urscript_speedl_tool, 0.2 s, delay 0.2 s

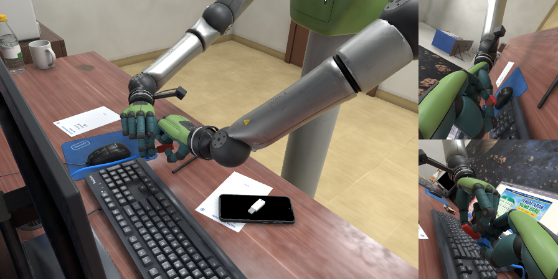R -124 459 618, 9 69 -72, 7 -73 -68, 6, tips 15 35 124, 24 56 125, 6 56 126, -10 43 55, -22 42 51. L -90 455 627, -58 78 23, 37 50 -78, 5, tips 18 -32 107, 18 -60 107, 6 -45 63, -10 -43 56, -22 -41 51. Camera 558, 2 56 83, 100 -4 0

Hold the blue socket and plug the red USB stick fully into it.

speedl(in_tool([0.000, 0.000, 0.000, 0.00, 0.00, 0.00]), a=5) # right
rq_move(255) # right
set_thumb([0.000, 0.000, 0.000]) # right
set_index([0.000, 0.000, 0.000]) # right
set_middle([0.000, 0.000, 0.000]) # right
set_ring([0.000, 0.000, 0.000]) # right
set_little([0.000, 0.000, 0.000]) # right
speedl(in_tool([0.000, 0.000, 0.000, 0.00, 0.00, 0.00]), a=5) # left
rq_move(255) # left
set_thumb([-0.005, 0.012, 0.003]) # left
set_index([-0.005, -0.012, 0.007]) # left
set_middle([0.000, 0.000, 0.000]) # left
set_ring([0.001, -0.001, -0.006]) # left
set_little([0.000, 0.000, 0.000]) # left
